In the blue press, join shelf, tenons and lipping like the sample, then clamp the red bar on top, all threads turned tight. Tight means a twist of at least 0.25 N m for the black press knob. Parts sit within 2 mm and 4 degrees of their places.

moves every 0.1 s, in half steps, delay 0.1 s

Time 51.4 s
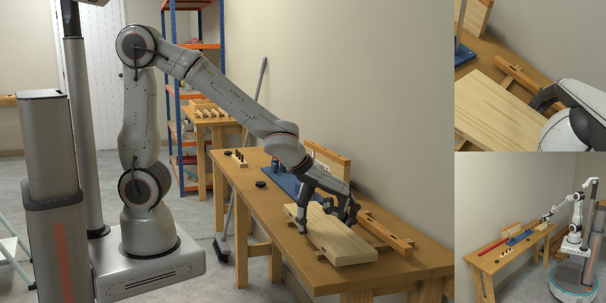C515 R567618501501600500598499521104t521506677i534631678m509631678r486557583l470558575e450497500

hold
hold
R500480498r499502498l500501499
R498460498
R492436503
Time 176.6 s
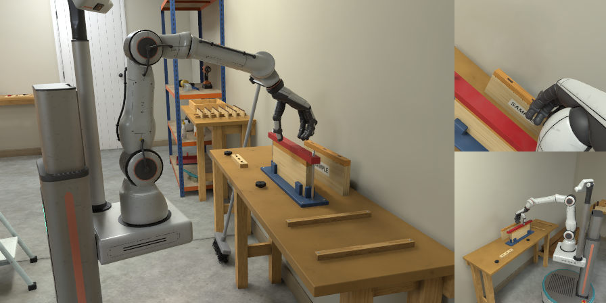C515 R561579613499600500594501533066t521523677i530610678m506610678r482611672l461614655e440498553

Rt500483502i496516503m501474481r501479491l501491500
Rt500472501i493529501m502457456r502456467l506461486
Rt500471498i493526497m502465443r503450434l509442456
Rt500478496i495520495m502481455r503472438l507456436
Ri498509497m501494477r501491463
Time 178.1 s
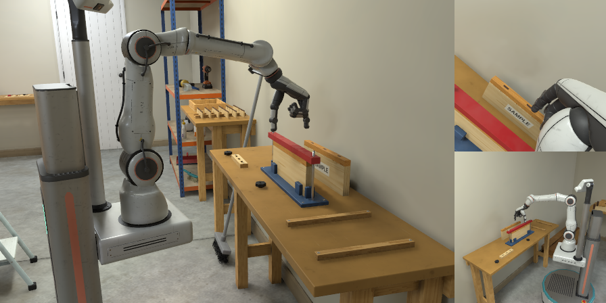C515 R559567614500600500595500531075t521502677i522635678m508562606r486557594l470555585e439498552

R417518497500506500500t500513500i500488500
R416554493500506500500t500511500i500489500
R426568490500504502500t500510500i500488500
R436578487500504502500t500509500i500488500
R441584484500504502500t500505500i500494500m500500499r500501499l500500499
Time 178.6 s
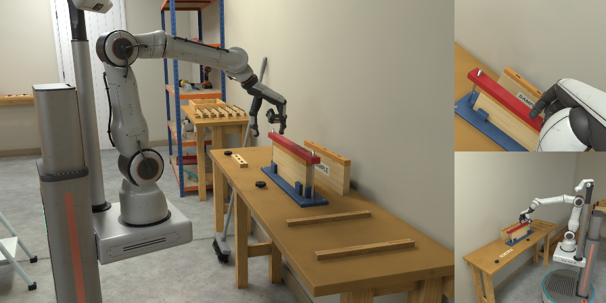C515 R539576613501600501596499526049t521519677i522615678m508562606r486557594l470555585e424498543

R449588481498504502500t500498500i500499500m501500500r500501500l501500500
R459592481498504502500t500501500i500499500l501500500
R480594485500504500500t501510499i501488499m500500498r500500499l500500499
R500594486t500501500i500498500m499500500r500499500l499500500
R515576490500502502500t499500500l500500501
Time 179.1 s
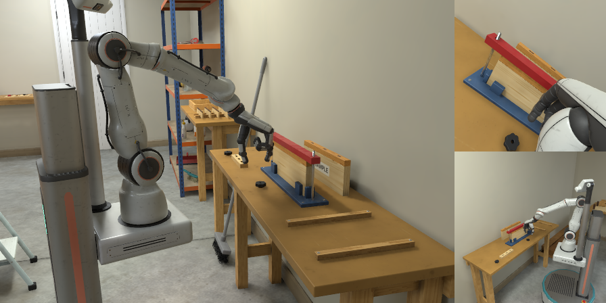C515 R529602609501600500597499523036t522526676i522605678m509562604r486557593l470555584e419499539

R520554495t499496500m500500501r500500501l501500501
R514528498l501500500
R506508499500502498500
hold
hold
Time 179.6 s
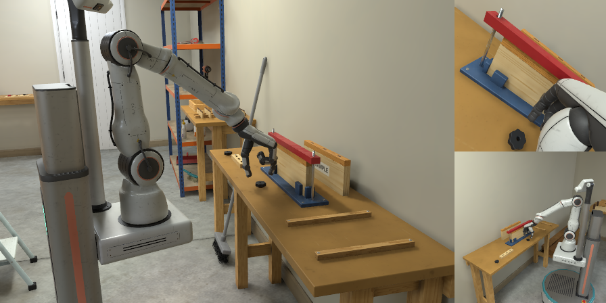C515 R532612608500600500598500521041t521523676i522609678m509562605r486557594l470555585e427498545

hold
R500498498
R500504498t500506500i499495500
R500520500
R500532502t500506500i500495500
R500538500t500505500i500494500
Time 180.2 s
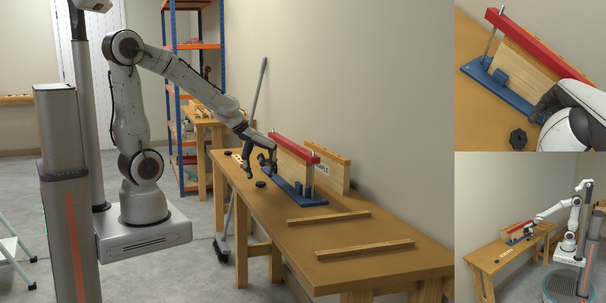C515 R532615608500600500598500521034t521528677i521605678m509562605r486557594l470555585e427498545

R500534500t500504500i500494500
R500522500t500504500i500494500
R500512498t500504500i500494500
Rt501504500i500494500
Rt501504500i500494500
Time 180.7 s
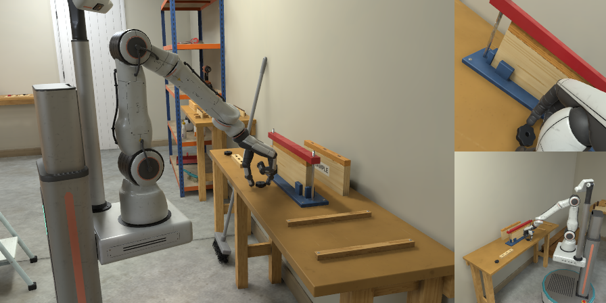C515 R532622608500600500598500521024t521534677i522598678m509562605r486557594l470555585e432497548

Rt500504500i500494500
R498498500t500504500i500494500
Rt500504499i500495498r500500499
Rt501509498i501490497m500500496r500500496l500501497
Rt501515496i502485495l501500496
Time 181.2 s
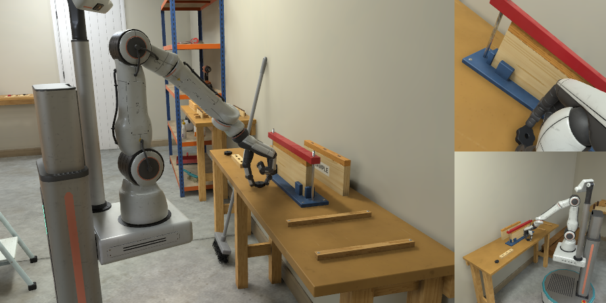C515 R532622608500600500598500521020t521536677i522593678m509562605r486557593l470555585e432497548

Ri502486496m500500495r500500496l501501496
Rt502516496i502485496m500500495r500500496l501501496
Rr500500496
Rt502515497m500500496r500501496l500501497
R500498498m500500496r500501496l500501497
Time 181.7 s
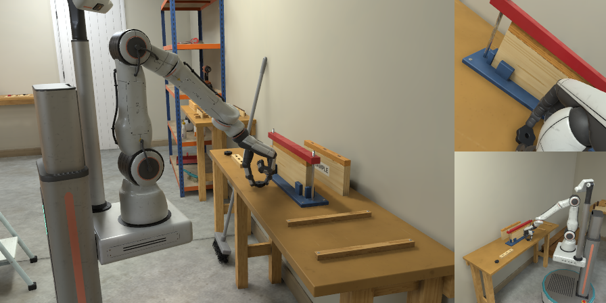C515 R532622608500600500598500521018t521537676i522592678m509562598r486557587l470557578e432497548

R500484498500498500500
R500464498500496500500m500500496r499501496l500501497
R499436496500494500500m500500496l500501497
R499416492500490500500
R500410482500484500500m500501497r500502498l500501498
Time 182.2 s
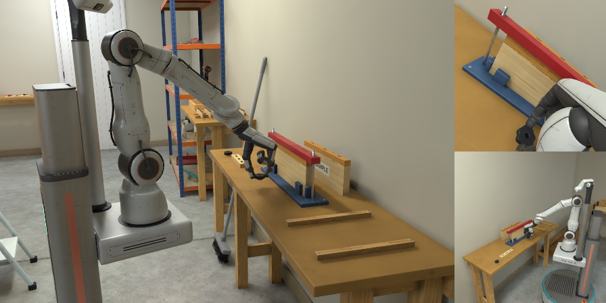C515 R532612608501600500597499525019t521537676i522592678m509562591r486558581l469559574e427498545

R502410469500482500500
R510420458500482502500
R521432451500482502500i502486496m500501500r499502499
R531442443500482502500
R538450438500480502500
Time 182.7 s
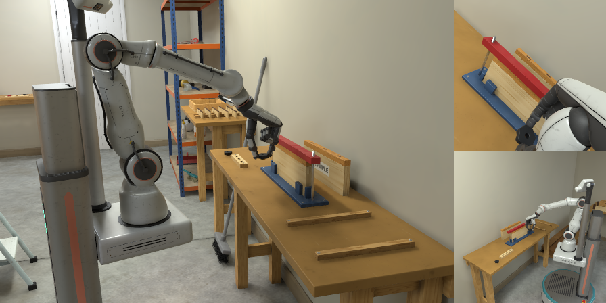C515 R535590598501600501591499541019t521537676i522592678m509563589r486561579l469560572e414500541

R546452435498478500500
R553452432498476500500
R563452429498476500500
R569458428500476500500
R571460430500476500500
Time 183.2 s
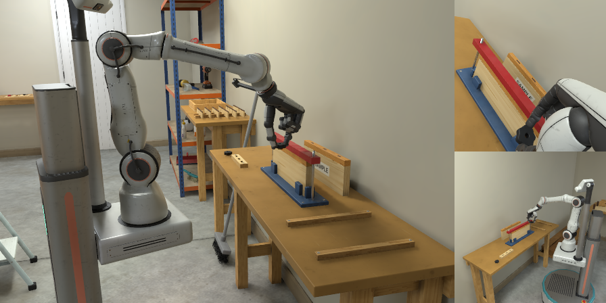C515 R549576580500600501580499560019t521537676i522592678m509564589r485561579l469560572e422498548

R576466435498480500500
R583474440498482500500
R571494456498486500500
R553512475500490500500
R531516490t503515497
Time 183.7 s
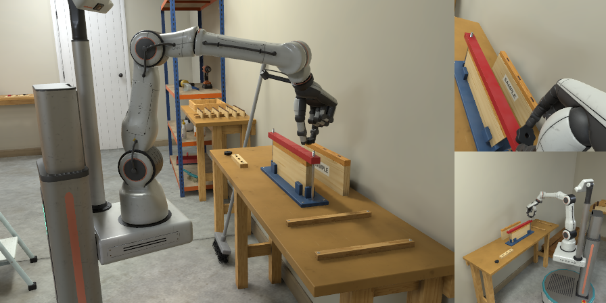C515 R570570565500600501568500573019t521537676i522592678m509564589r485561579l469560572e447498548

hold
R498498500498500498500
R496498501
hold
R496504503500500498500
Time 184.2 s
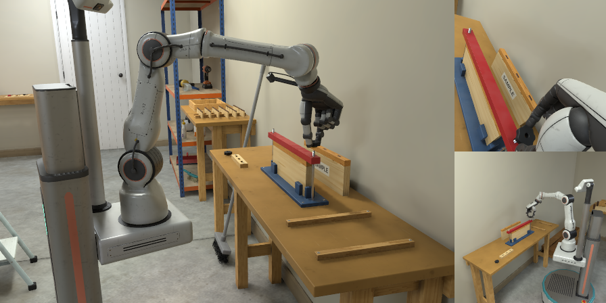C515 R572572564500600500567500574019t522537677i522592678m509564589r485561579l469560572e452499547

R496508503
R498510502
R498510500
R498510500
R498506500
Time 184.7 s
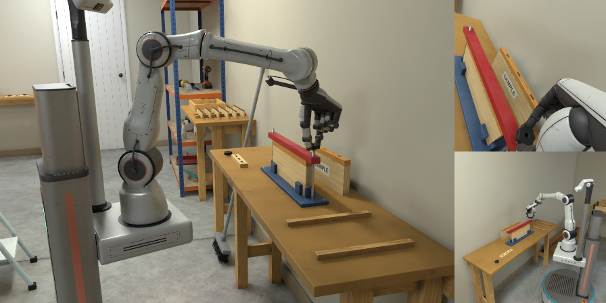C515 R572575564500600500567500574019t522537677i522592678m509564589r485561579l469560572e452499547

R498506500
R498508498
R500508498
hold
hold
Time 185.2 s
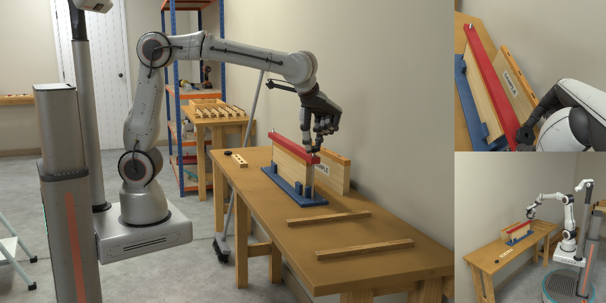C515 R572577564500600500567500574019t522537677i522592678m509564589r485561579l469560572e452499547

R498504500
R498510500
R498510500
R498506500
R496502501
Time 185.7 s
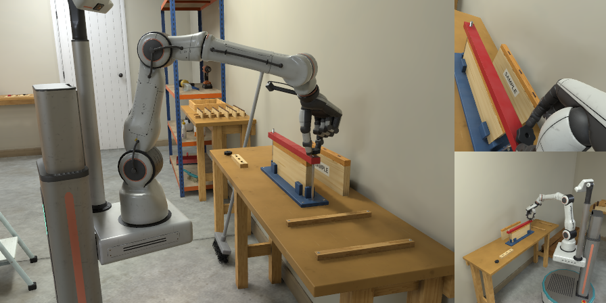C515 R572579564500600500567499574019t521538676i522592678m509564589r485561579l469560572e452499547

hold
hold
R498498500
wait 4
R498498500
hold
hold
Ri502486497
Rt501507499i501493499
Rt500499500i500500499r501500500l499500500
Ri500501500
Rt500498500i500501500
Rt500498500i500502500
Rt500497500i500503500r499500500l501500500
Rt500497500i500504500
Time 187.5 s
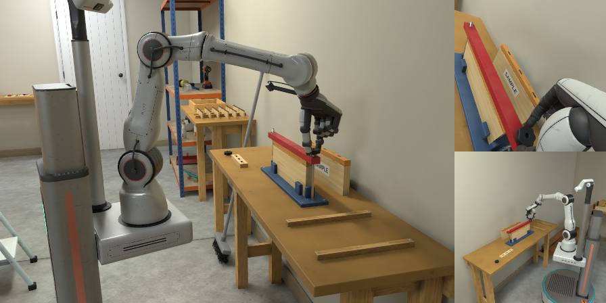C515 R572579564500600500567500574024t521535677i521595678m509564589r486561579l467560572e452499547

Ri500504500m500499506r499500504l501500502
Rm500499508r500498505l502497505
Rt501500500m500500508r500497510l502497508
R493498495m500500505l501498504
R486498488r500500505l500500502
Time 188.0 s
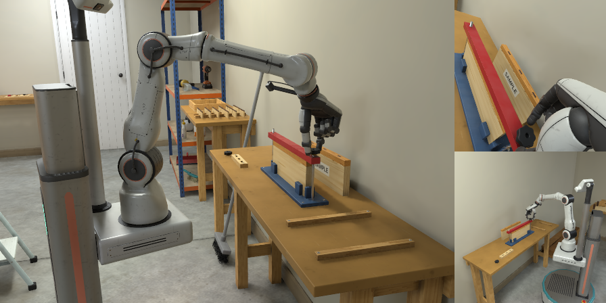C515 R572579564500600500567500574028t521533677i521600678m509563598r486558587l469557579e452499547

R492498471m499500503r500500503l500500502
R507498451m499500503r500500503
R531498474m500500503l501500502
R552500525i501492499m500500503r500499502l501500502
R529500552m500500503l501500502
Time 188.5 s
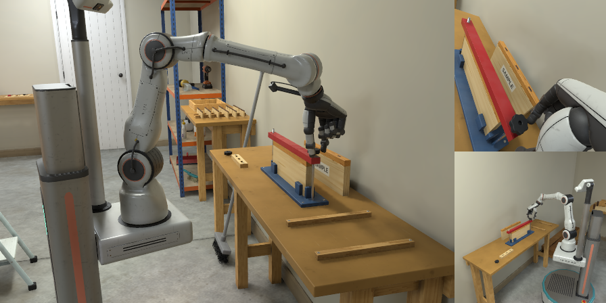C515 R576578559500600501567499574028t522532677i521601678m509562602r486558592l469556581e455500545

R477500539i500499500l500500502
R452496535t501501500m500499502l500499502
R459496552t504503500
R459498528t505505500m500500501l501499501
R444498473t503507499
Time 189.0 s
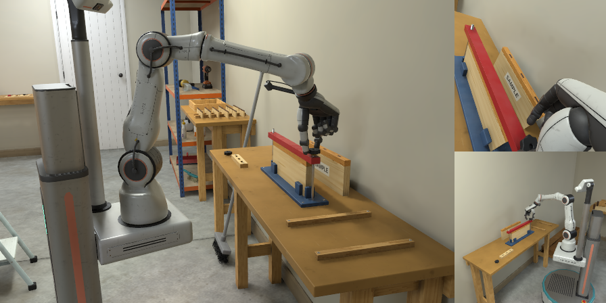C515 R571579570500600500567500574030t521529677i522600678m509561605r486557593l469555584e451499548

R466498446t501503500
R519498461t499500500
R546500467t499499500
R539502446
R538502468i499495499
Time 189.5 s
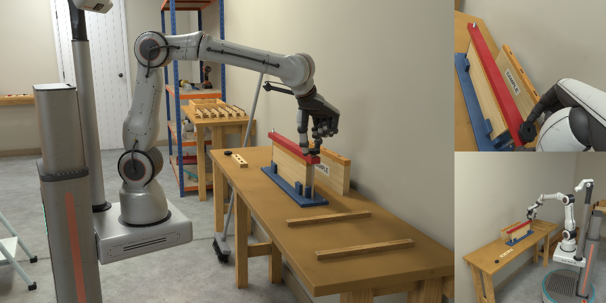C515 R571578561500600501567499574029t522533677i522606679m509562605r486557594l470555585e450499547

R552500525i500492499
R529498552
R479500541i500499500
R452496535
R459496552i500501500
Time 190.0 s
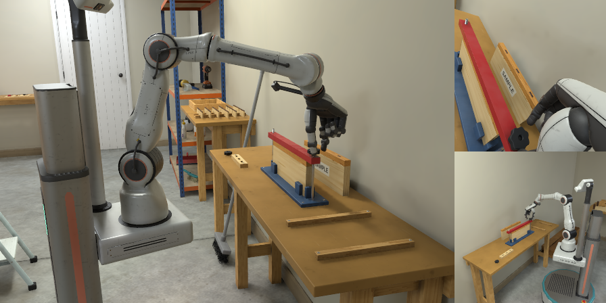C515 R575579565500600500567500574030t517530677i522599678m509562605r486557594l470555585e456500547

R459498528t505505500
R444500473t504507499
R467498448t501502500
R519498461t499500500
R546500465
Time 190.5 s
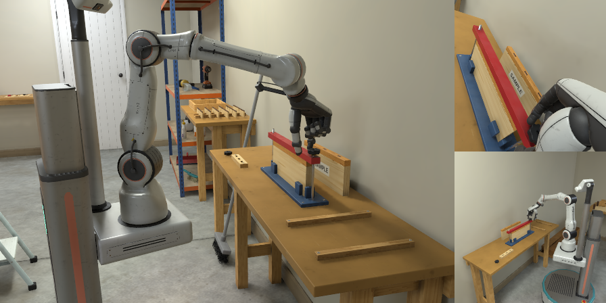C515 R565578564501600501567499574027t523534676i522601678m509562605r486557594l470555585e445498548

R539502448t499499500
R538500470i499494500
R552500525i500491499
R529500550i500496500
R479500539i500499500
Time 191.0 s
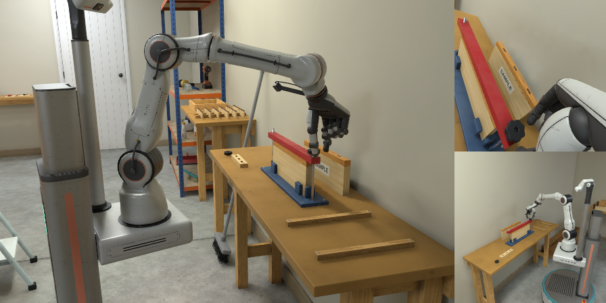C515 R578579562500600501567500574027t521533677i522599678m509562605r486557594l470555585e458501546

R452496535i500501500
R459498552t504503500
R459498528t505505500
R444498473t504507499
R467498448t501502500
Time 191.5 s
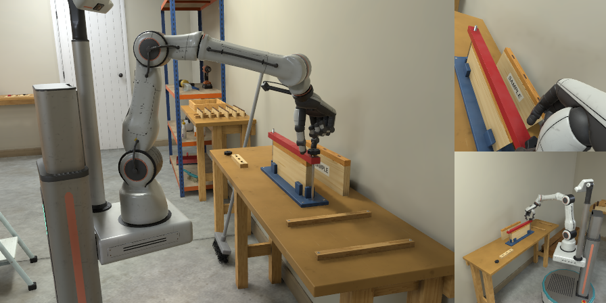C515 R568579569501600500567500574027t522532677i522600678m509562605r486557594l470555585e449499548

R521498463t499500500
R546500467
R539502446t499499500
R538500468i499495499
R554500523i499492499
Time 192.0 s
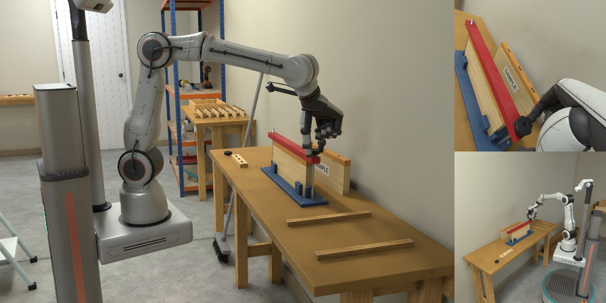C515 R573579557500600501567499574029t522533677i521605679m509562605r486557594l470555585e452499546

R529500552
R477500539i500499500
R452496535
R461498552t504503500
R479498549t505505500
